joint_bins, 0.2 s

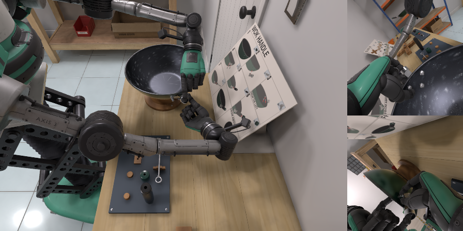R joints 53 19 -21 27 103 -105 63, 528 -148 133, -25 87 43, 1 45 -90, 0, tips 10 37 125, 22 54 126, 7 44 69, -10 42 62, -21 41 56. L joints 80 -6 -81 31 128 -74 -85, 518 -148 154, -10 -26 -96, 34 90 -28, 31, tips 17 -15 124, 16 -78 125, 6 -45 63, -10 -43 56, -22 -42 51. Torso joints 304. Base. Camera 341 -603 646, 17 60 -78, 96 -29 -1

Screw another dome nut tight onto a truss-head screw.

128 128 128 128 128 128 128 0 125 124 128 130 133 129 128 128 128 128 128 128 128 128 128 128 128 128 128 128 128 128 45 128 128 128 128 128 128 128 128 128 128 128 128 128 128 128 128 128 128 128
